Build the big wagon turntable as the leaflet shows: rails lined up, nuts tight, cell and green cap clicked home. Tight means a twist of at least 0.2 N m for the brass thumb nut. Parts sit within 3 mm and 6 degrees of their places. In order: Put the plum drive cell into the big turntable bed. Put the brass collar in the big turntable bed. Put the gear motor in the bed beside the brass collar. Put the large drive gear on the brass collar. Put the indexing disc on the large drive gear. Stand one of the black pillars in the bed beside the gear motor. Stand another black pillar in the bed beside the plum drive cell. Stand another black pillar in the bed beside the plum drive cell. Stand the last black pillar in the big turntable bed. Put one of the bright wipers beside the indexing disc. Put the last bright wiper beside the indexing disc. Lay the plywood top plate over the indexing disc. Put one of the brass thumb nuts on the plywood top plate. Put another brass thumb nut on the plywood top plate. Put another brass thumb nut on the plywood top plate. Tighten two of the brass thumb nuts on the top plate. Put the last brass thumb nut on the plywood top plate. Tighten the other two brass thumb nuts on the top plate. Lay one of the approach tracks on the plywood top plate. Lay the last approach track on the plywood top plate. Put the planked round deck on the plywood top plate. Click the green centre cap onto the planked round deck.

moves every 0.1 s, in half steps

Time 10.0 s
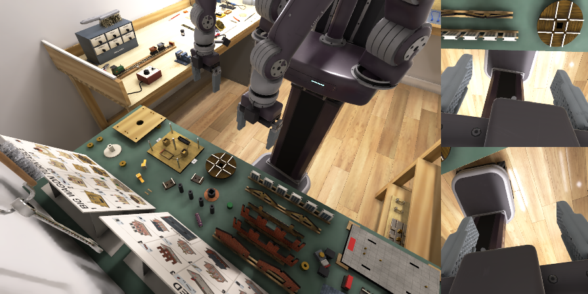C550 R484622431501600500427500568094e502498441 L521614358500600500428500569094e563504376

R503498500500500500496 L503498500
R502488504500498500500 L510492498
R499474510500494500490 L524480494500504500493
R500456518500488500500 L547472488500506500500
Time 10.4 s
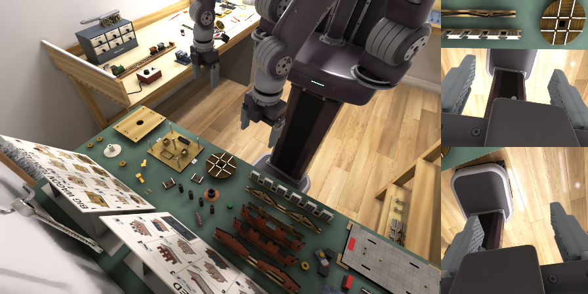C550 R483618432501600500425501566080e504496443 L524612357500600500429500571087e565502376

R498444530499480502485 L570472481500510500494
R496432539500474503500 L586474474500512500500
R492426546502468501490 L599474469500514500494
R490428545503468500500 L603476467500514500500
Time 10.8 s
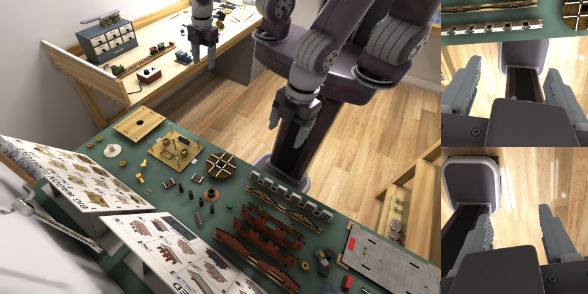C550 R481604441500600499413500549055e515488452 L543606352498600500436499577075e577495376

R491438540501472498495 L603476467500514497494
R494450534501478498500 L603476467500514497500
R496464526502484501500 L604476469500514497494
R498478514502490501500 L604478469500514497500
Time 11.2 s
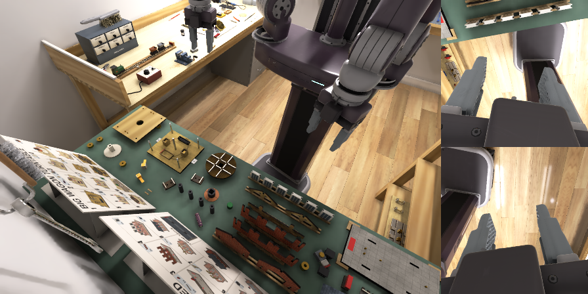C550 R480595447500600499407500536050e524485457 L565602345498600500444499583063e591490377

L603478467500514497494
R500496503 L603478467500516497500
L601476469498516496495
L594478471498514496500
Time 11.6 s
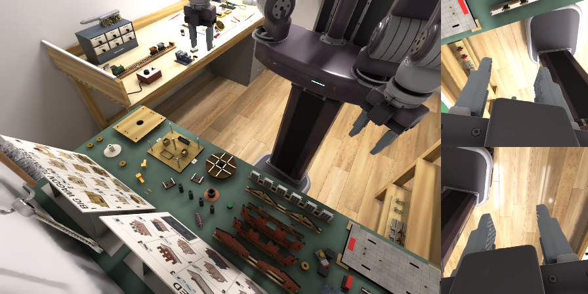C550 R480594447500600500406500535050e525484458 L586597338499600500454499589052e602487379

R502500501 L585482473500510497500
L568484480500508497500
L551488484498508496500
L532494491
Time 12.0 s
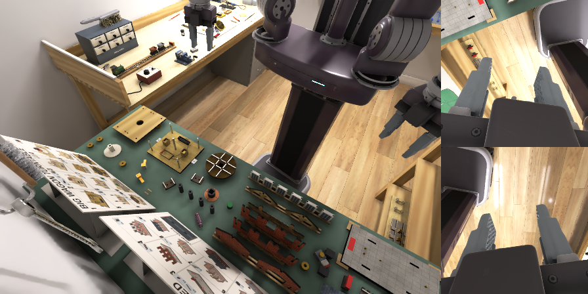C550 R480594447500600500406500535050e524485458 L599594334499600500459500591052e607486381

L514496496500502497497
L504498498500500500497
hold
hold
hold
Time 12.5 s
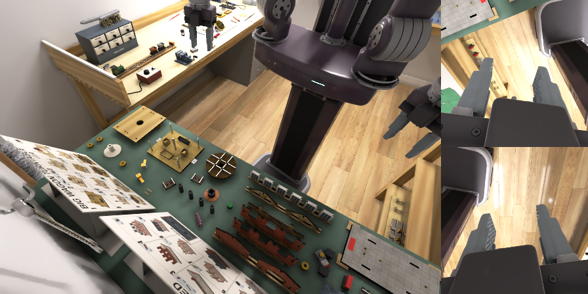C550 R480594447500600500406500535050e525485458 L600594334499600500460500591049e607486380

hold
R500506500e498506499 L500506500e498506499
R500516500e498518499 L500516500e498516499
R500528500e500530500 L500528503e499528502
